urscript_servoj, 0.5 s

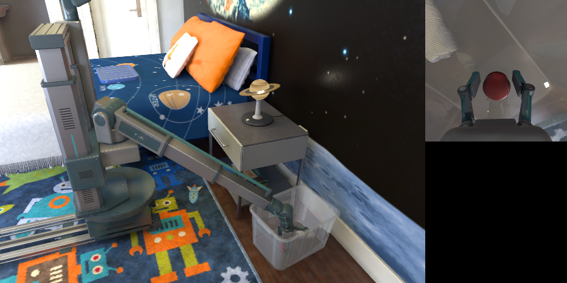R joints 34 64 259 258 1 -54 -3, 809 -513 32, 15 -9 -98, -52 -86 0, 65. Torso joints 198. Base. Camera 79 -1419 1275, 28 82 -49, 94 -33 0
servoj([0.5972, 1.1126, 0.259, 0.258, 0.0129, -0.9349, -0.0606])
rq_move(83)
set_torso([0.198])
set_base([0.000, 0.000, 0.0000])

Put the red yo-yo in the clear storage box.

servoj([0.5972, 1.1206, 0.257, 0.256, 0.0129, -0.9431, -0.0606])
rq_move(55)
